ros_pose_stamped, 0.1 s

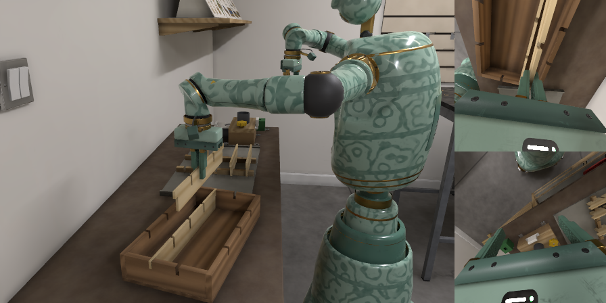R 376 -167 248, 0 0 -100, 0 100 0, 110. L 384 550 138, 0 0 -100, 98 18 0, 5. Base. Camera -68 1288 497, 43 -84 -33, -89 -45 0
right_pose: {position: {x: 0.3760, y: -0.1666, z: 0.2483}, orientation: {x: 0.001, y: -1.000, z: 0.000, w: 0.001}}
right_gripper: {position: 0.1100}
left_pose: {position: {x: 0.3838, y: 0.5505, z: 0.1381}, orientation: {x: 0.641, y: 0.768, z: -0.001, w: 0.000}}
left_gripper: {position: 0.0055}
base: {forward: 0.0000, left: 0.0000, turn_left: 0.000}

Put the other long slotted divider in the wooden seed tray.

right_pose: {position: {x: 0.3761, y: -0.1667, z: 0.2482}, orientation: {x: 0.001, y: -1.000, z: 0.000, w: 0.001}}
left_pose: {position: {x: 0.3496, y: 0.5948, z: 0.1376}, orientation: {x: 0.648, y: 0.762, z: -0.002, w: 0.000}}
left_gripper: {position: 0.0005}
base: {forward: 0.0001, left: -0.0001, turn_left: 0.000}
